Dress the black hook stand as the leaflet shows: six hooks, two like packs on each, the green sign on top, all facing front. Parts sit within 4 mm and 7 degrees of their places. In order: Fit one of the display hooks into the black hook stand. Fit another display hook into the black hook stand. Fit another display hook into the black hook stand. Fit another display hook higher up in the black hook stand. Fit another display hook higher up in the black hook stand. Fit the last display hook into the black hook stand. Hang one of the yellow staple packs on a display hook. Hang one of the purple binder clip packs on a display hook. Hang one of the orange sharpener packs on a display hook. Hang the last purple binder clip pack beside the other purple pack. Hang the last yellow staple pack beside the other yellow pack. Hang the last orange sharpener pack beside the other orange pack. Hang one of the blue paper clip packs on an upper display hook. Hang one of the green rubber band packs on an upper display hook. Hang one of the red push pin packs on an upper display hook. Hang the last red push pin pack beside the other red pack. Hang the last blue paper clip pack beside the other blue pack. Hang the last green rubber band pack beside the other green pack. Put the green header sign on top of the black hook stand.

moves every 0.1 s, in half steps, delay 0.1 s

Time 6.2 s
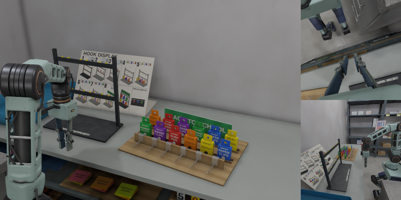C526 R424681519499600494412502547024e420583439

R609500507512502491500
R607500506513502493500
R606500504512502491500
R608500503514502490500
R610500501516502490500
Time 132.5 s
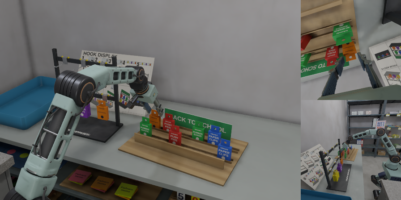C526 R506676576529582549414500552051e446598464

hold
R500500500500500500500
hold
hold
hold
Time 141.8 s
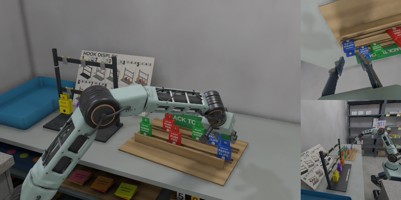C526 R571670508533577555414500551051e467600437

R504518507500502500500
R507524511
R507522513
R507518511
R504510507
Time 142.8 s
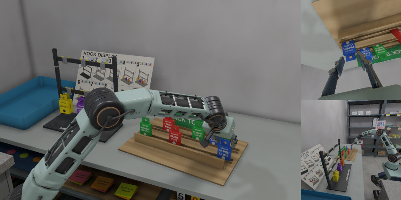C526 R572676511533577555414500552049e469602439

hold
hold
hold
hold
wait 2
R500490500
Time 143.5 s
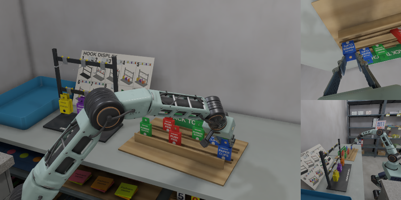C526 R572676511533577555414500552034e469602439

R498478500
R489464505
R476456510
R448456522497500503500
R424460532495500503500
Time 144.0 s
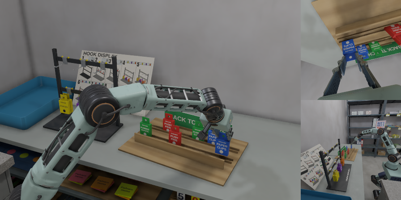C526 R566667513533577554414500552034e464598439

R410464537493498504500
R403468539491498504500
R401472540489498505500
R401472540489498505500
R403472539487496507500
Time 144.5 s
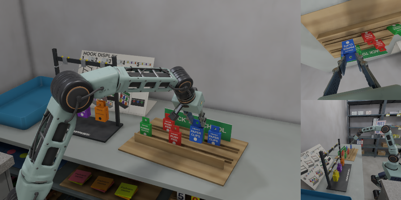C526 R541658524530582548414502551034e446589441

R403474539487496507500
R401474540487496507500
R399474540487496507500
R399474540489496507500
R401474540491498506500
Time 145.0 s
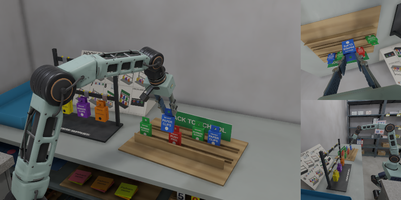C526 R514651535524589539412502548034e436586443

R403474539491498506500
R402474537493496506500
R400476538495496503500
R400474538497496503500
R400476538500496502500
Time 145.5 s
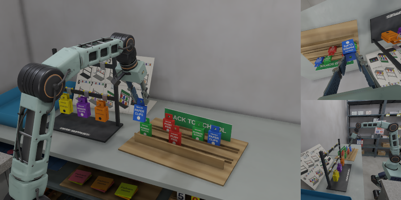C526 R487643545520592535411502546034e429585444

R400476536
R399474534504496499500
R401474534506496499500
R399476532508496500500
R397476533508496498500
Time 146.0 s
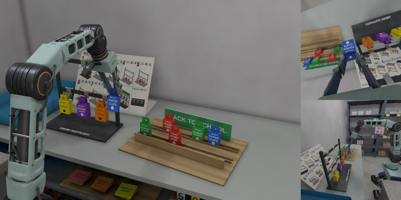C526 R459636555520590539410501543034e422583442

R399474532510498498500
R399474532512498497500
R396476531515498494500
R398476528515498494500
R402476529517498494500
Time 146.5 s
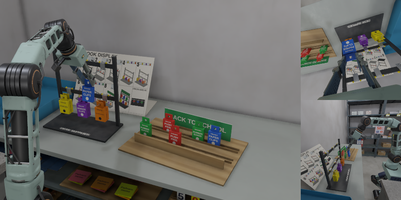C526 R431630563523584550409500542034e416583441

R412478529517498494500
R433482530513498495500
R457486527510500498500
R481494521506500499500
R495496514
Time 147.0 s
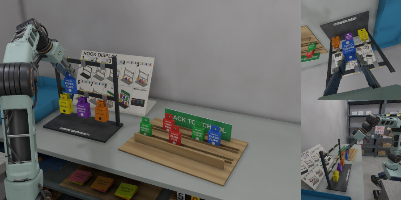C526 R415625571526577558409500541034e413583443

R502498508
hold
R500498502
hold
hold
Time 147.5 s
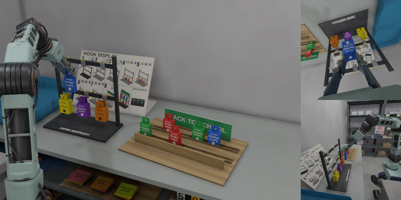C526 R416625572526577559409500541034e414584445

hold
R504496509502500500500
R507492519501502498500
R510492524
R509492529
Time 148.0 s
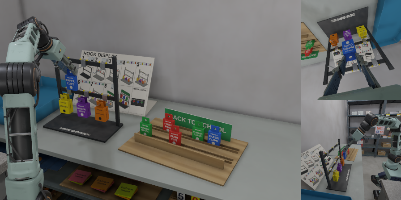C526 R417624575528576559409501542034e414585448

R511494526502500500500
R510500522
R509506518
R509506518
R513506526
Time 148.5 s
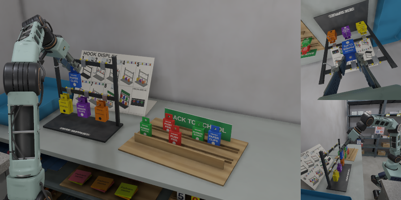C526 R419624581528576559409501542034e415586454

R515504533
R515502535
R514500531
R510502524
R506504515
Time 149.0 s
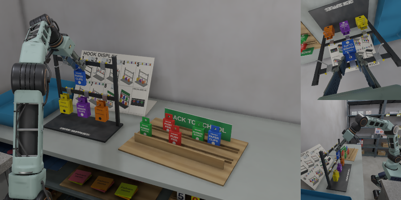C526 R423625589528576559409501542034e416590462

R501502506
hold
R500500500
hold
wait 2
R500500500500500500517
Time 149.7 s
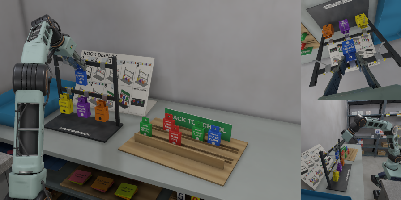C526 R424625590528576559409501542034e416591463

hold
hold
hold
hold
hold
R497496497
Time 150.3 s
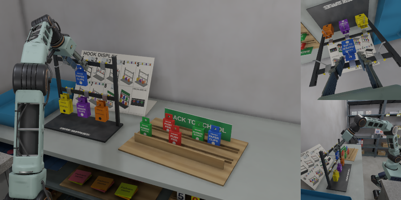C526 R424625590528576559409501542052e416591463

R496488491
R493476479
R491462463
R497460447496500501500
R512468433493500504500
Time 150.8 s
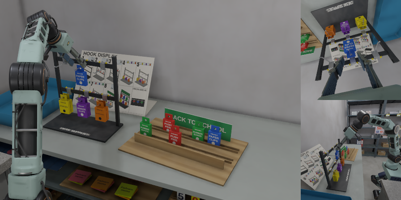C526 R422618583528576559409501542051e415588457

R533488426487502505500
R550506421485504506500
R562528426485504506500
R570544436487504507500
R573556448487504505500
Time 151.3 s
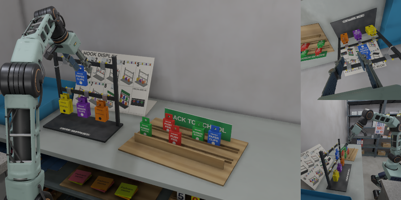C526 R436621563525583549410500544051e417583442

R576560460487504505500
R577560470491504504500
R580560475492506502500
R582560481496506501500
R585562484498506500500
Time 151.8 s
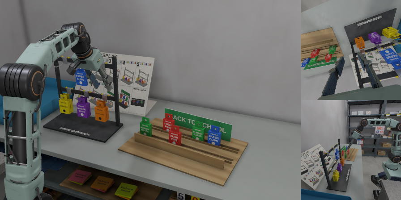C526 R457638555523588542412501548051e420583439

R585560486498506500500
R582558491500504500500
R587560492502504500500
R583562495502504500500
R578560499504504499500
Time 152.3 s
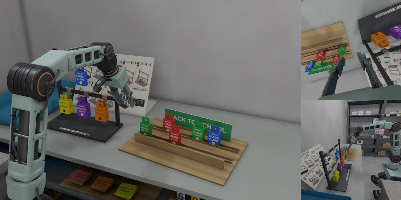C526 R480655552525588541414500551051e426584443

R571562502
R553552507503500497500
R534544512
R517530510
R508516508
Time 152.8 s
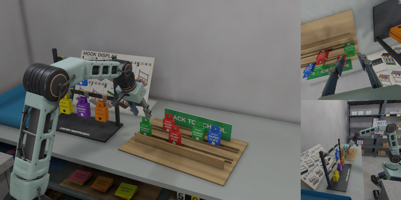C526 R493668554526587543414500551051e432587449

R505508503
R500502502
R500502500
hold
hold
hold
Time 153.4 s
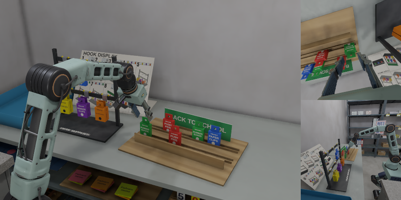C526 R494669554526587543414500552051e433587450

R501504506
R504510509
R507516513
R507518513
R505518513
R505518511
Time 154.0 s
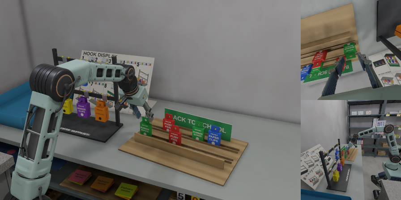C526 R495673557526587543414500551051e435589453

R504512507
R503506503
hold
R500502500
R500500500500500500475
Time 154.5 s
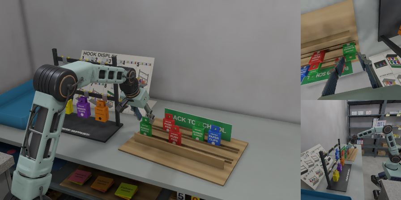C526 R496675559526587543414500551052e436590455

R500500500
hold
hold
hold
hold
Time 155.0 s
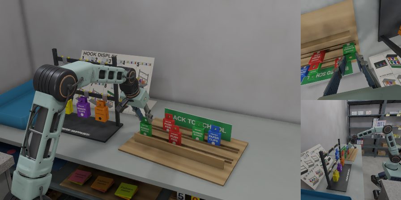C526 R496675559526587543414500551035e436590455

hold
hold
R500490500
R498478500
R492460500
R481450499
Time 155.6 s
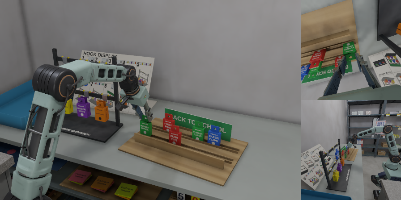C526 R495671559526587543414500551034e435589453

R458440498500498500500
R435436498
R419434498500496500500
R413436498498494500500
R415440497498494500500
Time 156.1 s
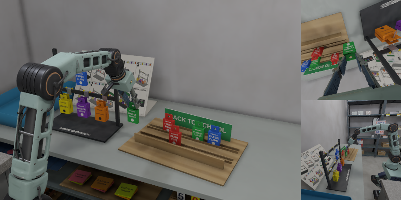C526 R478653558525587543413500549034e426585446

R413440500499494502500
R411440500499492502500
R413442500498492500500
R411440500498494500500
R413440500498496500500
